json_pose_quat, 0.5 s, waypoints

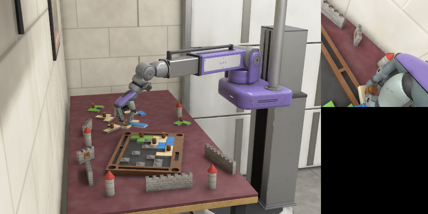R 721 302 100, -7 5 -100, 99 9 -6, 9, tips 15 35 122, 24 59 122, 6 58 122, -8 28 64, -17 31 56. Base. Camera 928 1827 672, -22 -92 -32, -97 23 -1
{"arm": {"position": [0.721, 0.302, 0.100], "rotation": [0.041, -0.673, -0.738, 0.006], "gripper": 0.009, "thumb": [0.015, 0.035, 0.122], "index": [0.024, 0.059, 0.122], "middle": [0.006, 0.058, 0.122], "ring": [-0.008, 0.028, 0.064], "little": [-0.017, 0.031, 0.056]}, "base": [0.000, 0.000, 0.000]}

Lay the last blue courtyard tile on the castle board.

{"arm": {"position": [0.734, 0.422, 0.085], "rotation": [0.051, -0.538, -0.842, 0.012], "gripper": 0.000, "thumb": [0.018, 0.054, 0.114], "index": [0.022, 0.049, 0.119], "middle": [0.006, 0.050, 0.118], "little": [-0.017, 0.031, 0.057]}}
